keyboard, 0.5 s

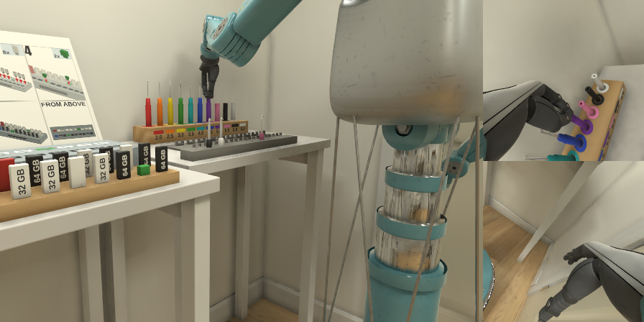R 533 392 1109, 0 100 1, -61 -1 79, 96, tips 15 -12 123, 21 106 124, 4 106 125. L -105 25 1249, -1 100 3, 36 3 -93, 0, tips 16 -45 122, 24 -52 125, 6 -49 123. Base. Camera 962, 0 19 98, 100 -2 0

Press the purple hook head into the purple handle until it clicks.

L> f10 s1 z17 thumb -1 10 2 index 1 -10 1 middle 1 -12 2
